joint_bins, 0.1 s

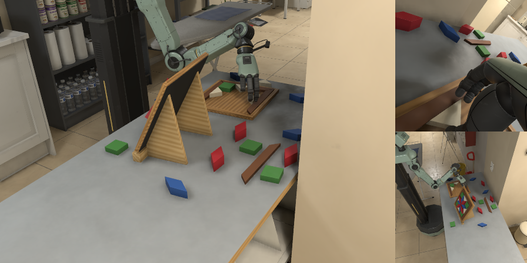R joints -12 15 106 -37 -101 56, 614 -3 46, 4 -3 -100, 54 -84 5, 55, tips 20 19 148, 31 93 150, 8 93 150, -13 48 80. Torso joints 614. Base. Camera 1323 -1398 755, -51 71 -49, 83 56 -5

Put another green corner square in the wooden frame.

137 134 124 132 128 128 156 128 126 128 128 130 128 128 130 128 128 128 128 128 128 128 128
